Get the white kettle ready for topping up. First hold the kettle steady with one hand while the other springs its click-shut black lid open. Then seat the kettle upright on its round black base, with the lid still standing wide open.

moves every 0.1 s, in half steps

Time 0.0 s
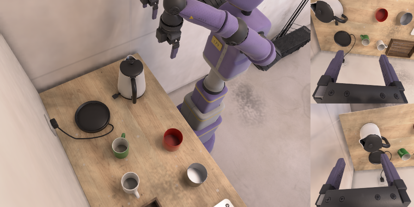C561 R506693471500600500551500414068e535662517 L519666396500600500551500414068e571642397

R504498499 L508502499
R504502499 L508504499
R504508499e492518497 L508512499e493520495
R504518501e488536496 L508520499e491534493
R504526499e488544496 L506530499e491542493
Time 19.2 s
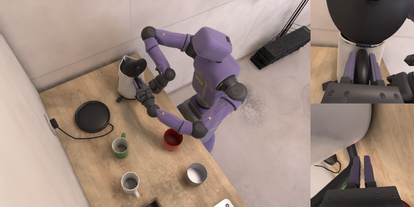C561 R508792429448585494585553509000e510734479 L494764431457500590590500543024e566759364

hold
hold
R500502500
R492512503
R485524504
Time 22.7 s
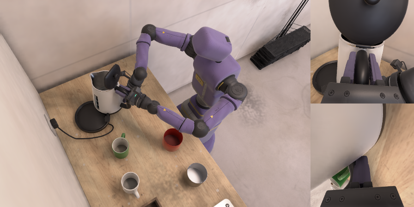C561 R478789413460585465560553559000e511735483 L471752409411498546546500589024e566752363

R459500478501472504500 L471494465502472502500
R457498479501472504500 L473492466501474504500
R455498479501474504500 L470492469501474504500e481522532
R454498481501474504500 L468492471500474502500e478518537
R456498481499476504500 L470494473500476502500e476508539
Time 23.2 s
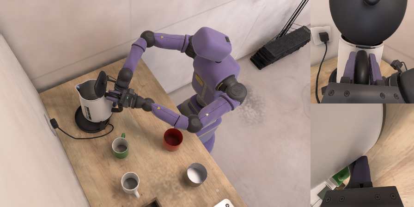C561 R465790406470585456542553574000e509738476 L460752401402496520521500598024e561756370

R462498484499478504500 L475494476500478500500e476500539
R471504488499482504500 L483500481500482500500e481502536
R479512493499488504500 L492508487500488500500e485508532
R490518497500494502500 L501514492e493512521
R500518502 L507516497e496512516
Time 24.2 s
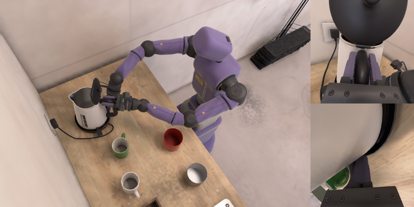C561 R458797403475584451531554578000e509746467 L456759397400494508508500600024e558763379

L504502499500500498500
hold
hold
hold
hold
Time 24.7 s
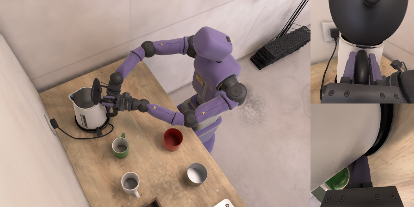C561 R458797404475584452531554578000e509747467 L456759397400494508508500600024e558763379

R513488510 L504502501500500498527
R521476521 L506502499
R529462535 L525500498
R540450544 L549492497
R551440554e510460570 L576482493e540492433
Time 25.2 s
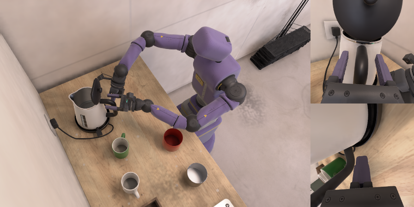C561 R464788412474584452531554578000e509741479 L462759397400495508508500600051e561763373

R552436558 L594474492
R545444551 L598470492
R535458539 L586470492
R521476521 L551480495
R509490507
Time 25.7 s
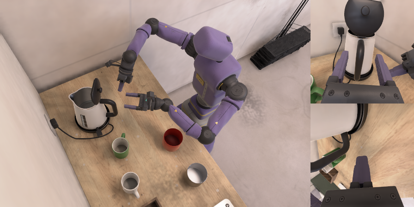C561 R473778422474584452531554578000e514735494 L482753395400496508508500600051e574760358

hold
hold
hold
R506496499
L504496499
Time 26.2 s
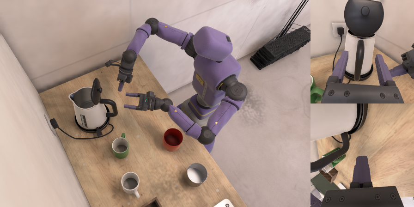C561 R473777423475584452531554578000e514735494 L481753395400495508508500600051e574760357

L504496499
hold
L504498499
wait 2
R504498501500500500540
R504498501500500500540
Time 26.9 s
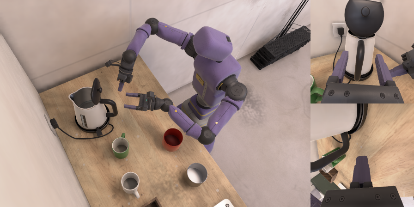C561 R473777423475584452531554578000e514735494 L482752395400495508508500600051e574760357

R504498501500500500540
R504498499500500502539
hold
hold
hold
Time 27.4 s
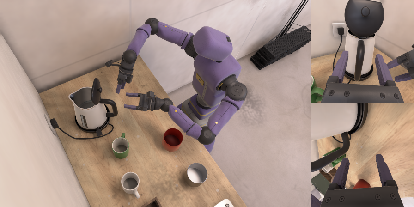C561 R473777422474584452531555578051e514735494 L482752395400495508508500600051e574760357

hold
hold
hold
hold
hold
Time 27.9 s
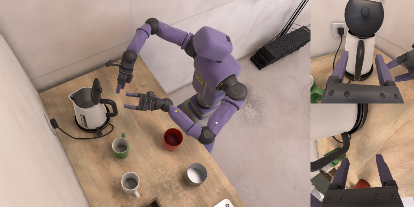C561 R473777422474584452531555578051e514735494 L482752395400495508508500600051e574760357

done
